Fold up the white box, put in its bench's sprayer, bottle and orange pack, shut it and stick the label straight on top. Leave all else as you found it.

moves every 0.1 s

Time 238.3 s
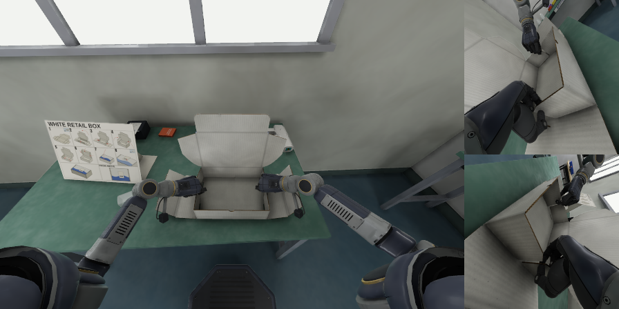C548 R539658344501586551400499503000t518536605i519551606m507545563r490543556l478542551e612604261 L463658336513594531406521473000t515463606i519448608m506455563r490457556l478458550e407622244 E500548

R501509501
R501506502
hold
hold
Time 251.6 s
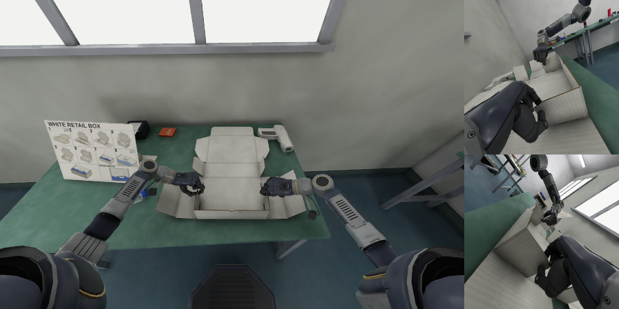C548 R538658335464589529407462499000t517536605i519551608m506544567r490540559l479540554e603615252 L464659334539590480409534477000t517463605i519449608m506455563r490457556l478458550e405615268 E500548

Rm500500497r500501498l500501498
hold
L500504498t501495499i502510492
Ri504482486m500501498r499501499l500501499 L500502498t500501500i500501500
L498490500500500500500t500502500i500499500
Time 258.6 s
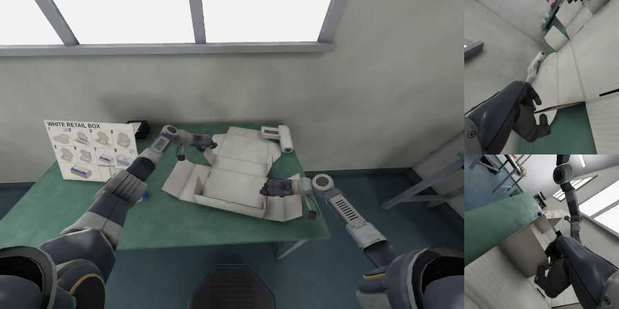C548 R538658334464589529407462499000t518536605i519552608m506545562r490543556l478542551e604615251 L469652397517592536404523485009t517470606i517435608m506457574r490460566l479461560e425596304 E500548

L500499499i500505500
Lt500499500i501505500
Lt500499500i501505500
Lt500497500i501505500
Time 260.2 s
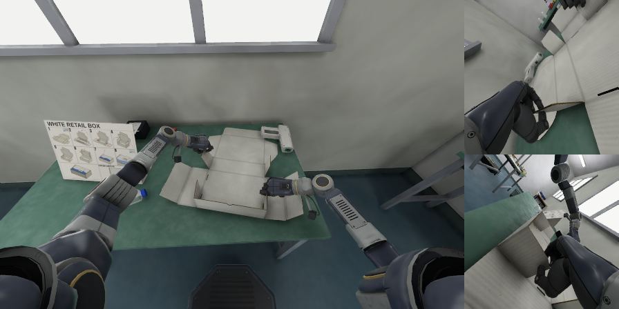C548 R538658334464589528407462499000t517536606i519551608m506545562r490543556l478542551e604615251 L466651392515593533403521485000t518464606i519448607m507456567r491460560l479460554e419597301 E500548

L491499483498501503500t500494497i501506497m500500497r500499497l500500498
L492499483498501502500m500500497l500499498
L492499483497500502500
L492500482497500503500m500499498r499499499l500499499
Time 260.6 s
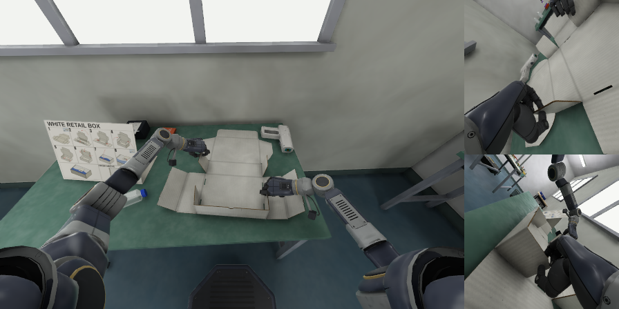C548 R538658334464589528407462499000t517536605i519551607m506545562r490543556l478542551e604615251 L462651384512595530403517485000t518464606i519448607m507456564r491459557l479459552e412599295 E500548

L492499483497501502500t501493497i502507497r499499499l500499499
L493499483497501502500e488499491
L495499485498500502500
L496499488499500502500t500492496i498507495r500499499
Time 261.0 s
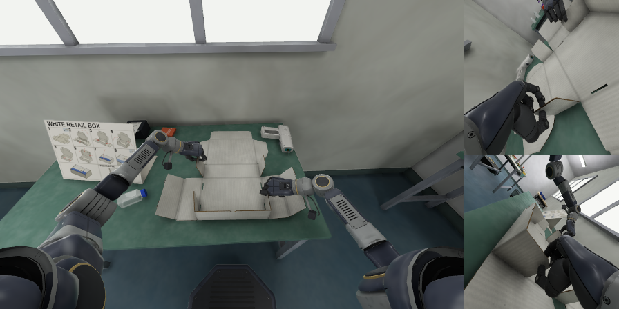C548 R538658334464589528407462499000t517537606i519551607m506545562r490543556l478542551e604615251 L459651378509596527402513485000t518464606i523449608m507455563r490458556l478458551e407600291 E500548

L497499492t500490495i498508494
L498499495499501501500t501488494i498510493
Lt501487493i497511492
Lt503486492i501513491
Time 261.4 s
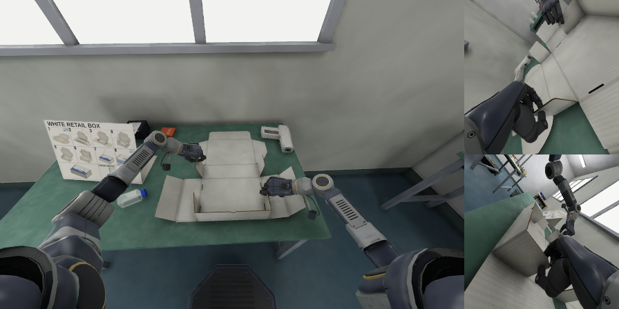C548 R538658334464589528407462499000t517537606i519551607m506545562r490543556l478542551e604615251 L459651376508596526402512486000t516463606i520449608m507455563r490457556l478458551e406600289 E500548

Lt503490494i502509494
Lt503493496i501506496
hold
hold
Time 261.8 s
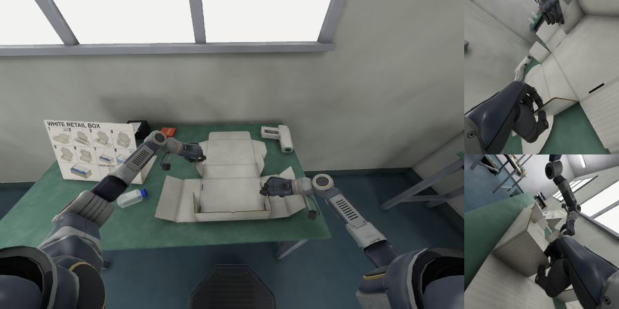C548 R538658334464589528407462499000t517537606i519551607m506545562r490543556l478542551e604615251 L458651376508596526402512486000t518463606i520449607m507455563r490457556l478458551e406600289 E500548

hold
R501506499 L500498496501500500500
R501508499 L501496491
R501508499 L502494486502501501500
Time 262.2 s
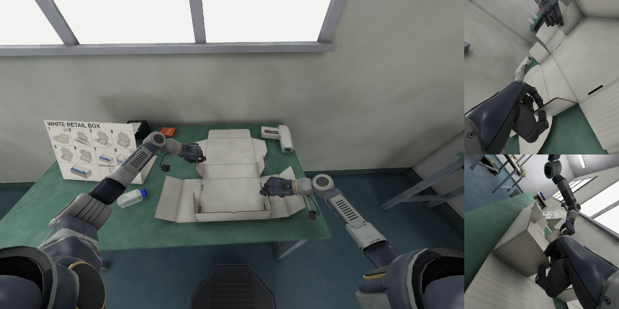C548 R538658334463589529407462499000t516537605i519551607m506545562r490543556l478542551e603615251 L459650374508596527402512486000t518463606i520449607m507455563r490457556l478458551e405601288 E500548

L504493484503502503500
L505493482503502504500
L506495481503501505500e490500488
L506496481503501504500e490499488
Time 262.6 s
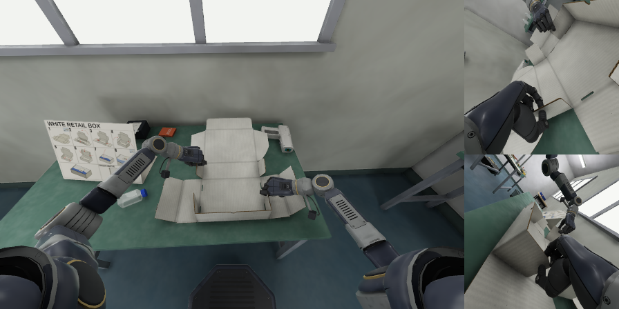C548 R538658335463589528407462499000t516537605i519551607m506545562r490543556l478542551e603615251 L461647366503595532401507489000t518463606i520449607m507455563r490457556l478458551e401602282 E500548

Rt503514496 L506497481503502504500
L506499481503502504500
L505501480503501504500
L504503480503501504500
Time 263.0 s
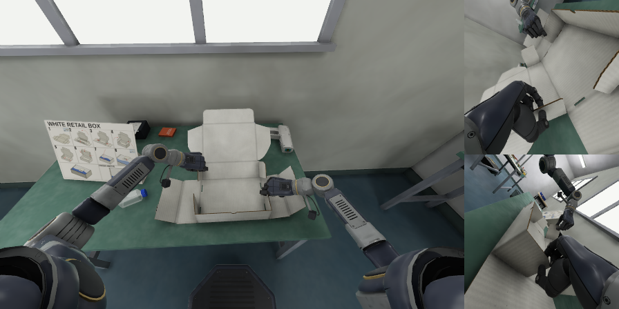C548 R538658335463589528407462499000t516537605i520551607m506545562r490543556l478542551e603615251 L463647358498593537400501492000t518463606i520449607m507455563r490457556l478458551e398603276 E500548

L503504481503501503500t502492496i501508495
R501508500 L502504484502501501500t502490495i501509494
L502505487501500500500t502489494i502510494
L501504492501500500500t503487492i503511492
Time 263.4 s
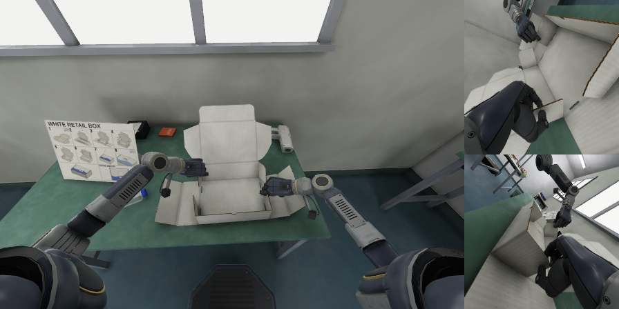C548 R538658335463589528407462498000t516537605i520551607m506545562r490543556l478542551e603615252 L464649353497591541400500492000t518463606i519449608m507455562r490457556l478458551e397606270 E500548

Rt504517490i504482487 L500503495t503486491i503513491
Lt503485491
hold
hold
L499506491501498501500
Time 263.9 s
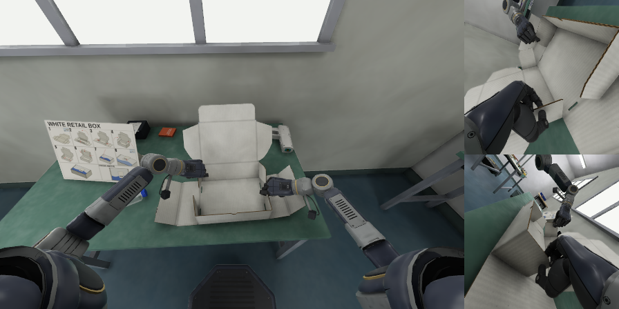C548 R538659335463589528407462498000t516537605i519552607m506545562r490543556l478542551e603615252 L463649352497591541400500493000t518463606i519449608m507455563r490457556l478458551e396607268 E500548

L499510482502496501500e498508478
L499513479502497500500
L500515480503499500500
L500517482504500501500
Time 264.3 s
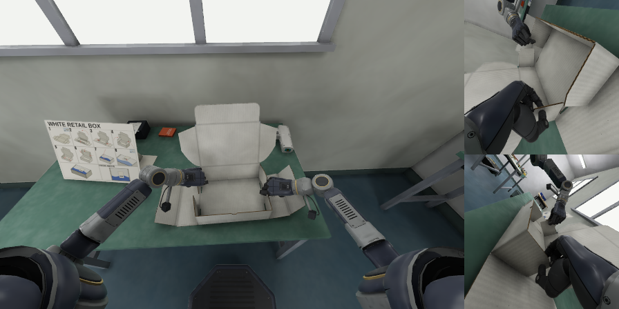C548 R538659335463589528407462498000t516537605i519552608m506545562r490543556l478542551e603615252 L463653344495589546401500489000t518463606i519449608m507455563r490457556l478458551e397611257 E500548

L500518484504500501500
L500518488
R501507499499500500500 L500516492501500501500
R501507499494497500500 L499511496
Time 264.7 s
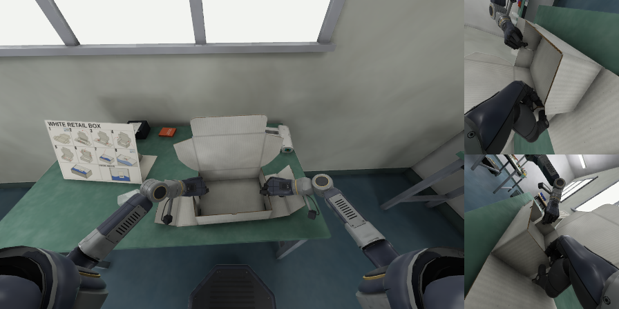C548 R538659335463589528407462498000t516537605i519552608m506545562r490543556l478542551e603615252 L464659339495586550401500489000t519463606i519449608m507455562r490457556l478458551e398614249 E500548

R501507500488493499500
R501506500485492499500
R501506500485492499500e503486533
R501505500486492499500
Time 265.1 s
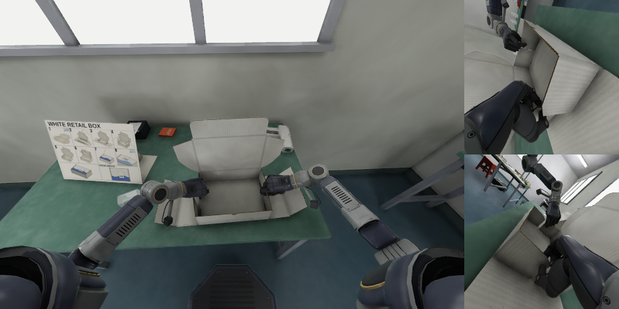C548 R538659334462592506407462495000t516538604i519552608m506545562r490543556l478542551e605609265 L464659339495586551401500489000t518463606i519449608m507455562r490457556l478458551e398614249 E500548

R501505499485492499500t503515492i504481485
R501505499485492499500
R501504499486491499500
R501504499488492499500t504514494
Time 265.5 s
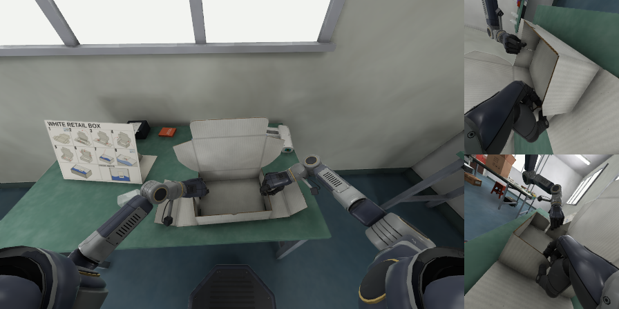C548 R539658334464592482408463492000t516538604i519553609m506545562r490543556l479542551e603604278 L464659338494586551401500489000t518463606i519449608m507455562r490457556l478458551e398614249 E500548

R501505499489494499500
R500506499491496500500i505480483
R500507499494498500500t503516491i504480484
hold
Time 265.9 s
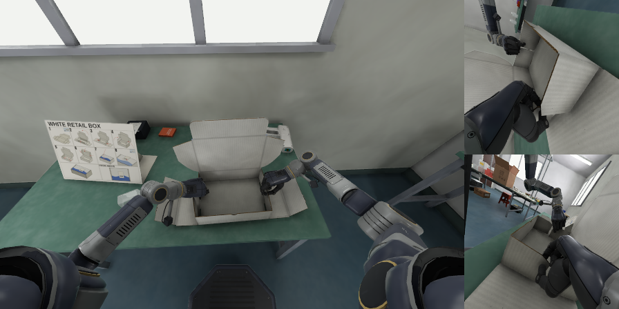C548 R539658334466590473408462490000t516538604i519553609m506545562r490543556l479542550e600603284 L464660339494586551401500489000t518463606i519449608m507455562r490457556l478458551e398614249 E500548

R500508499495499499500
hold
Li503514490
hold
L498502501
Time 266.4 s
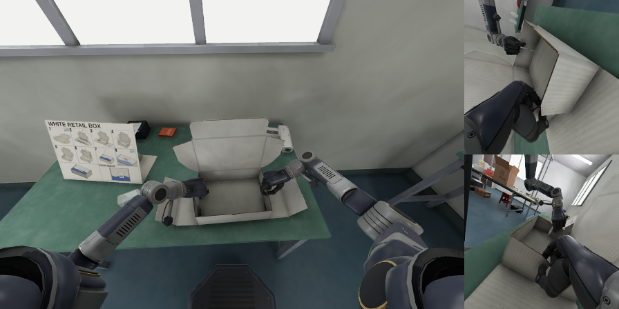C548 R539658334466590473408462490000t516538604i519553609m506545562r490543556l479542550e600603284 L464660339494586550401500489000t518463606i519449608m507455562r490457556l478458551e398614249 E500548

L498501501t501489494i502511493
Lt500496498i500504498
Lt500501500i500499500
Lt500502500i500498500
L499501501t500504500i500497500
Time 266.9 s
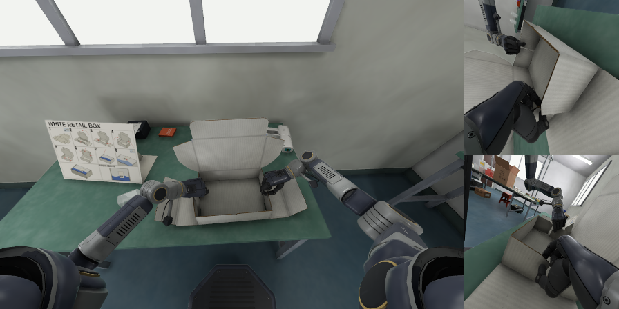C548 R539658334466590473408462490000t516538604i519553609m506545562r490543556l479542550e600603284 L464660339494586550401500489000t518465606i519447608m507455562r490457556l478458551e398614249 E500548

Lt500505501i499496500
Lt499508500i498488500m500502504r500500503l500500503
Lt500504500m500501505r500501504l500501503
L499501501t499502500i499493500m499501511r500502507l501502506
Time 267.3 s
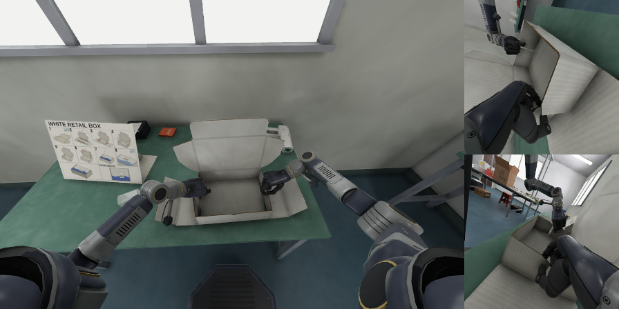C548 R539658334466590473408462490000t516538604i519553609m506545562r490543556l479542550e600603284 L464659339494586550401499489010t518471607i518436608m507456564r490458559l478459554e398614249 E500548

Lr500501504l500501503
L499501502t499504500i499496500m499500509r500500503l500500503
L499493502t499511501i499488500m500499509r500500502l500500502
L499482502t499506501i499497500m500499510r500500502
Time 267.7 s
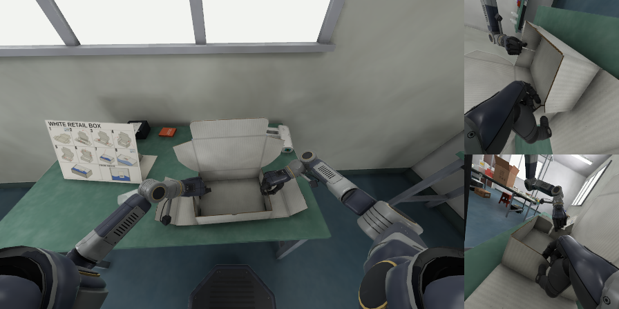C548 R539658334466590473408462490000t516538604i519553609m506545562r490543556l479542550e600603284 L463656339494586550401499489021t517478607i517428608m506457575r490459564l478460558e398614249 E500548

L497476500498500498500t499507500i499492499m500498507r500500502
L492475497495500497500t498511507i499487510m500499500r500500502l501500501
L483478494490500494500t499515514i498482517m500500498r500501501
L476481491486501492500t500523515i499476514m500501496r500501501l500501501
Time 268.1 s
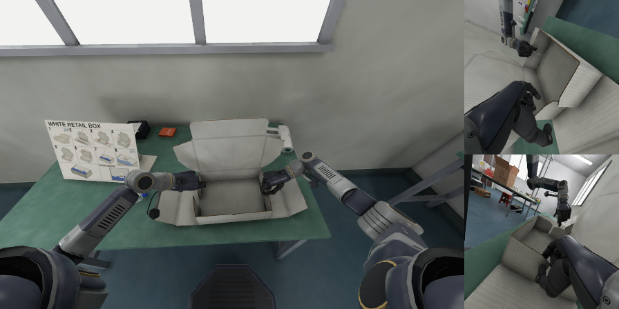C548 R539658334466590473408462490000t516538604i519553609m506545562r490543556l479542550e600603284 L458646336500592540401505489044t515492619i514410623m506456577r490460566l479460559e393609251 E500548

L471483490484501491500t501523508i500481505l500501501
L468486490484501490500t500506503i501501501
L462491490484502490500t499501500i500502500
L458496490485503490500t499504499i500496499e492489500
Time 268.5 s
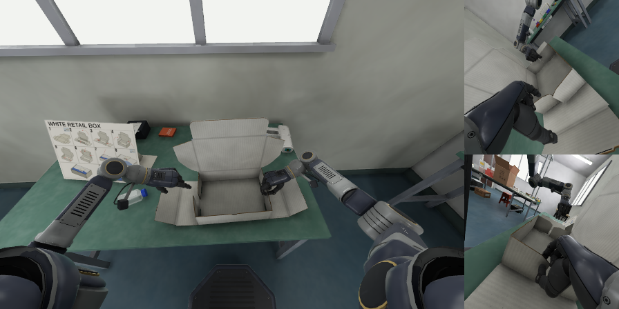C548 R539658334466590473408462490000t516538604i519553609m506545562r490543556l479542550e600603284 L443641330515597517402517489060t515505624i515402625m506457575r490460566l479461560e389604250 E500548

L462500492488502491500e493490501
L468502494490502493500
L478502496493502496500
L488501498496501498500
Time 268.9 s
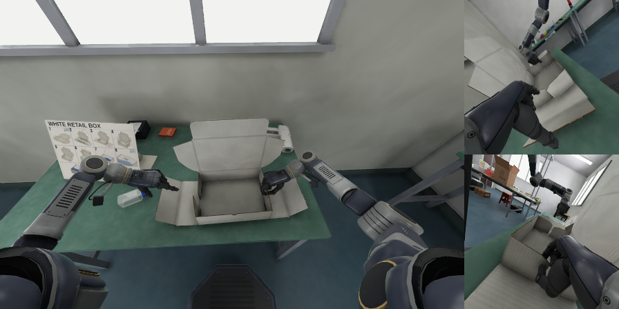C548 R539658334466590473408462490000t516538604i519553609m506545562r490543556l479542550e600603284 L431641327525597504404526489071t515511623i515395624m506457575r490460566l479461560e387601250 E500548

L495501499
hold
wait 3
L501501501
L501501502
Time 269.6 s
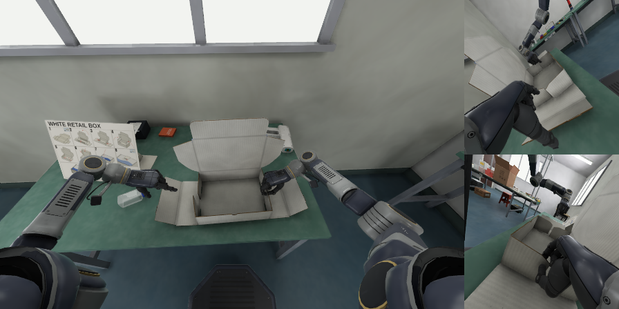C548 R539658334466590473408462490000t516538604i519553609m506545562r490543556l479542550e600603284 L430642327525597503404526489071t515511623i515395624m506457575r490460566l479461560e387600251 E500548

hold
hold
hold
Li501500500
Li502500500m500499511r500501505l501500501
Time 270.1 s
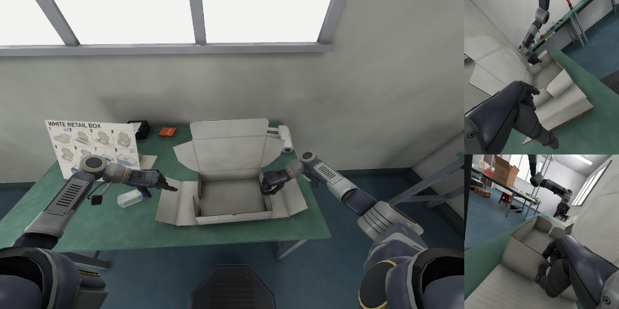C548 R539658334466590473408462490000t516538604i519553609m506545562r490543556l479542550e600603284 L430642327525597503404526489070t515512623i515396624m506457575r490460566l479461560e387600251 E500548

Li504499500m499488532r499499524l501502514
Lt500501500i505497500m498459547r497473549l499490538
Lm499446537r497443549l494458546
Lm499456516r499443528l492438527
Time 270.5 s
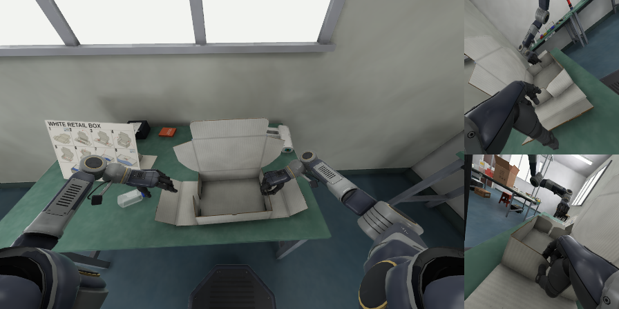C548 R539658334466590473408462490000t516538604i519553609m506545562r490543556l479542550e600603284 L430642327525597503404525489094t515512623i520395624m504412626r487422622l475437607e387600251 E500548

Lm500477501r500464505l495450505
Lm500488499r500482498l499474493
Lr500490499l500490496
Lr500494499l500495497
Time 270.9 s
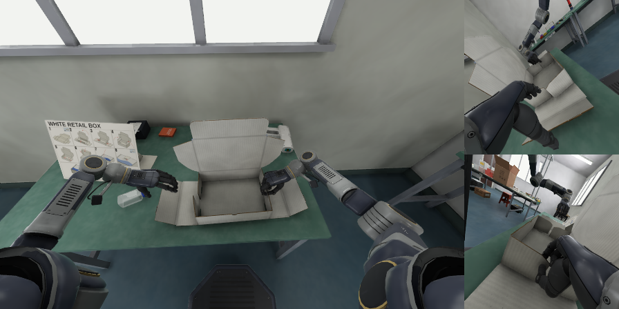C548 R539658334466590473408462490000t516538604i519553609m506545562r490543556l479542550e600603284 L430642327525597503404526489096t515512623i521394624m504395625r487394622l472397603e387600251 E500548

hold
Ll500499500
Ll500499500
hold
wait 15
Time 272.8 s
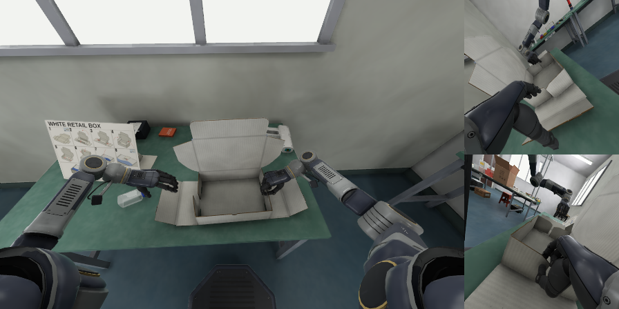C548 R539658334466590473408462490000t516538604i519553609m506545562r490543556l479542550e600603284 L430642327525597503404526489096t515512623i521394624m504394625r488393621l472395602e387600251 E500548

L507519497500500496500t500499500
L515536494500500492500i500501500r500501500l500501500e515521493
L520530495500500497500e512515496
L522514499500500503500e505506500
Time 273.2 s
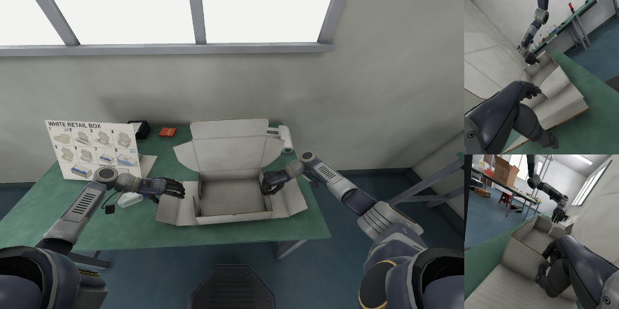C548 R539658334466590473408462490000t516538604i519553609m506545562r490543556l479542550e600603284 L437653326530595503405530489096t515511623i521395624m504394625r488394621l472397602e391607250 E500548

L522506501500500506500l500501501
L520503502499500506500
L518502502499500504500t501498501
L516502501500500503500l500499500
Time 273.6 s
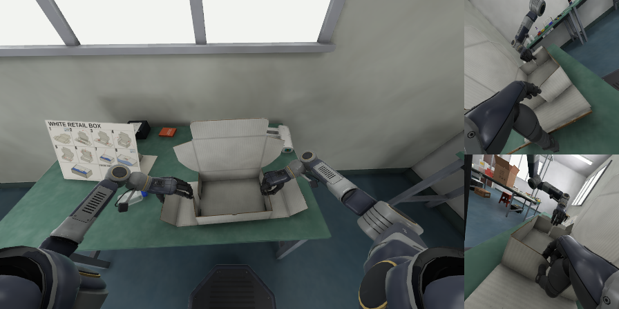C548 R539658334466590473408462490000t516538604i519553609m506545562r490543556l479542550e600603284 L444654327522597503403522488096t515517621i521395624m504394625r488394621l472398603e392607252 E500548

L517504501500500503500t501494502
L517505501499500503500t501488504i500507501m500505500r500505500l500503501
L514505501499500503500t501488504i500516501m500513500r500512500l500509504
L510504501499500503500i500515501m500513500r500512500l500511505
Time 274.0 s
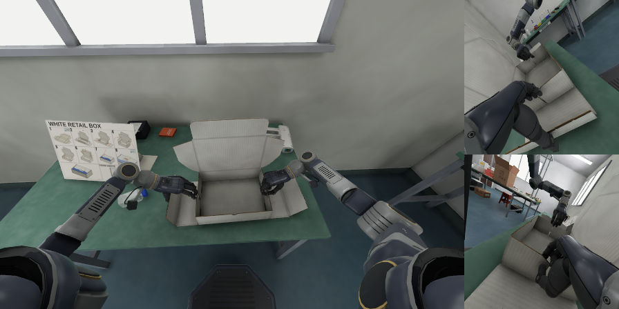C547 R539658334466590473408462490000t516538604i519553609m506545562r490543556l479542550e600603285 L449653327515599502402515488094t514514622i521407625m504403625r488403621l473406607e391606254 E500548

L507504500499500502500i500506500m500513500r500512500l500505502
L505503500499500502500t501494502i500503500m500505500r500505500l500502501
L505500501500501503500t501495501i500501500m500499500r500507500l500503500e497495505
L505499501500501503500t501485503i500507500m500500501e496494506
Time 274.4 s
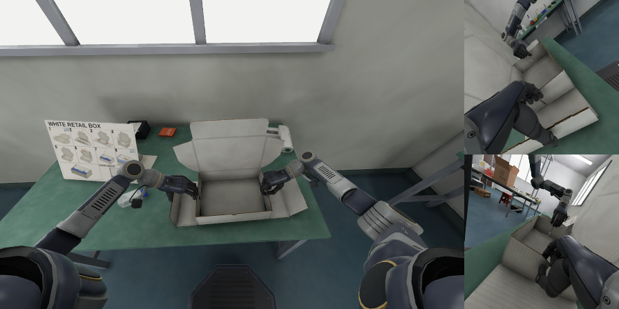C548 R539658334466590473408462490000t516538604i519553609m506545562r490543556l479542550e600603284 L451653327509600501401509489082t515508624i521412625m504410625r488413621l473413609e390604257 E500548

L505498501499500503500t501474503i500512500m500504500
L505497500499499504500t501468502i500514500m500507500
L505497500500500504500
L505498501500500504500t501479496i500510498m500508499r500506500l500505500
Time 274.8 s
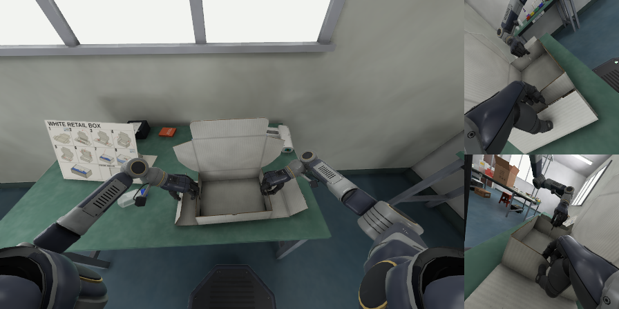C548 R539657334466590473408462490000t516538604i519553609m506545562r490543556l479542550e600603284 L452651327503600501401503488043t516480627i521427625m504416625r488415621l473413609e389602259 E500548

L505498501499500504500t501491497i500506499r500507500l500507500
L505498500499500504500t500486495i500517498m500520499r500511500l500511500
L503499500500500503500t499514500i500489502m500499501r499500500l499500500
L502499500500500500500t499515500i500489501m500498501r500501500l499500500
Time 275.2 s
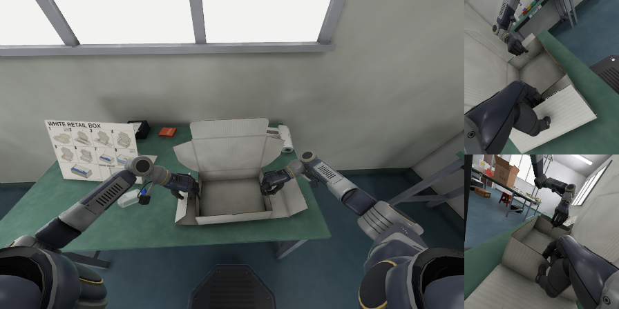C548 R539657334466590473408462490000t516538604i519553609m506545562r490543556l479542550e600603284 L453651327498600500401498488035t515478624i521430626m504426625r487423622l472421609e389600262 E500548

L500495500501500493500t499517501r500499500l500499500
L499491500501500486500t500507500
L500489500502500484500
L500489500502500484500t500498500
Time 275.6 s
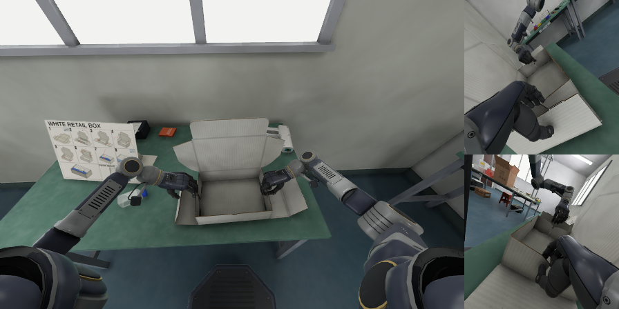C548 R539657334466590473408462490000t516538604i519553609m506545562r490543556l479542550e600603284 L454646327517598502402518488053t515491624i521424625m504423625r487423622l472421609e390604257 E500548

L500489501502500483500t500496500e507511487
L501490501502500484500t500502500i500493500m500493500r500493500l500493500e507509490
L503493500501500490500t500512499i500484500m500485500r500485500l501489500
L506496500t500523498i500477500m500479500r500480500l500484497
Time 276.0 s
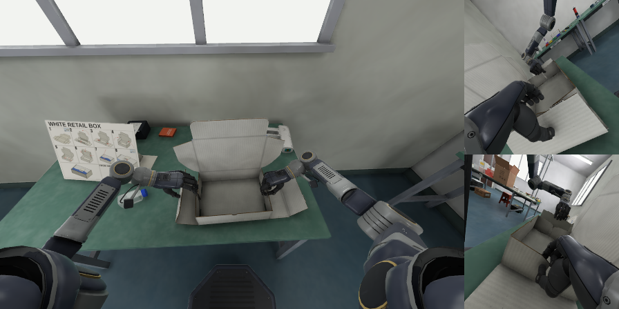C548 R539658334466590473408462490000t516538604i519553609m506545562r490543556l479542550e600603284 L455642327536593504407536489071t515498624i521412626m504412626r487412622l473411609e393608252 E500548

L508497501t501526496i500479499m500478500r500481500l500485495
L509497501500500500500t501520495
L508497501500500499500t501511495i500495499r500492500l500492496
L508496501t501503498
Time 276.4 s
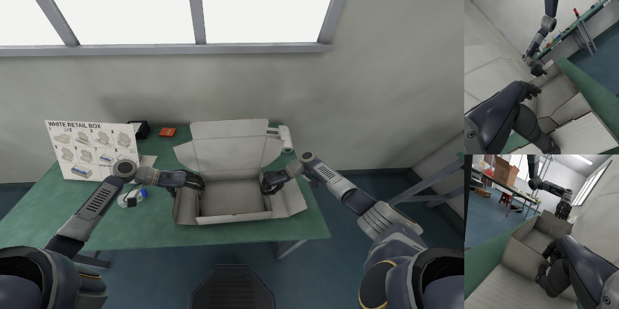C548 R539658334466590473408462490000t516538604i519553609m506545562r490543556l479542550e600603284 L458641328536593504408537489096t515523618i521395624m504394626r487395622l472398604e393608254 E500548

L508496501t502498500
L507497501500500499500t499494502
L507497500t499491503
L508496500t498491504
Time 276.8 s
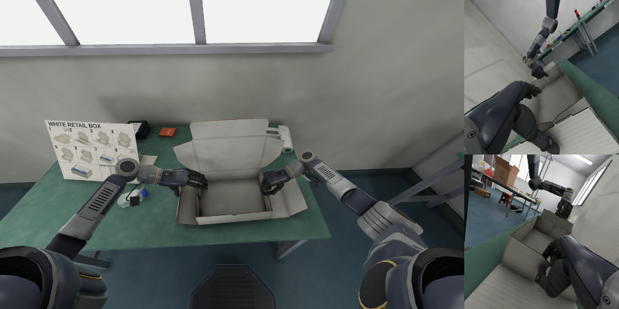C548 R539658334466590473408462490000t516538604i519553609m506545562r490543556l479542550e600603284 L461639328537593504408537489096t514519619i521394624m504394626r487394622l472396602e394609255 E500548

L509496501500500499500t502491504
L509497502t504493503r500499500
R500508499496499500500 L512499502t501493502
L516500502t503495502
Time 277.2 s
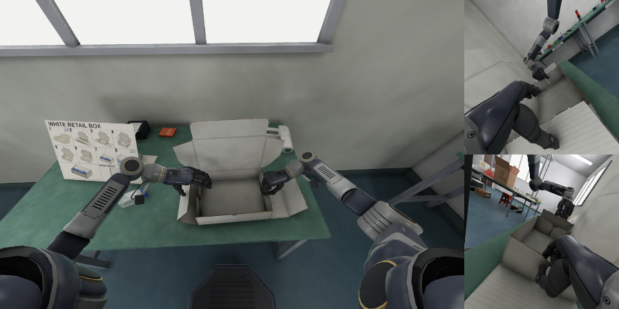C548 R539658334466590473408462490000t516538604i519553609m506545562r490543556l479542550e600603284 L466638328538593504408538489096t516511623i521394624m504394626r487393622l472396602e395609256 E500548

L519501503t503495501e501500509
L519501503t503496501
L519501502500500500500t501496501
L516500501t501498500
